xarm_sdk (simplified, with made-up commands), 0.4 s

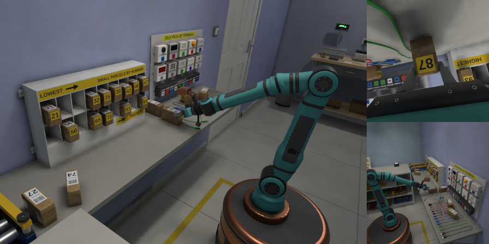R 656 -152 74, 81 -34 -49, 39 92 0, 51. Base. Camera 386 1201 728, 15 -88 -46, -97 -21 9
arm.set_servo_cartesian([655.8, -151.9, 73.6, 179.7, 60.8, 156.9])
arm.set_gripper_position(393)
base.move(0.0, 0.0, 0.0)

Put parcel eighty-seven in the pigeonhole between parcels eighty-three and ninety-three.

arm.set_servo_cartesian([656.0, -104.1, 116.1, 179.6, 61.0, 156.8])
arm.set_gripper_position(364)
base.move(-0.1, -0.1, 0.0)
